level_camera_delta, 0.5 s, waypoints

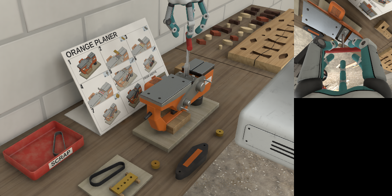R 120 370 962, 10 99 -2, 88 -8 48, 55, tips 0 -35 147, 34 -11 147, 21 29 147, -21 29 146, -34 -11 147. Base. Camera 698, 0 54 84, 100 0 0

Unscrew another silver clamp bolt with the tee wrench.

R502524499508572498499t500500500i500500500m501500500r500500500l500500500 B500500500
